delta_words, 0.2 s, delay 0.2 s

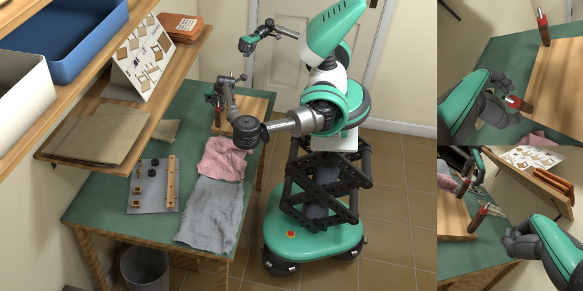R 132 1123 1913, -40 86 -32, -68 -51 -53, 0, tips 35 65 102, 20 42 64, 5 40 64, -10 38 59, -22 37 55. L 5 1140 1513, 6 100 1, 51 -2 -86, 47, tips 15 -16 125, 24 -77 126, 6 -78 125, -10 -40 65, -22 -39 59. Base. Camera 1286, 0 67 74, 100 0 0

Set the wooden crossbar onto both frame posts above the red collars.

R right 0t500500501i500500500m500500500r500499500l500500500 L left 1 up 43 ccw 1 tipleft 3 open 1t500500500i500500500m500500500r500500500l500500501 B500500500
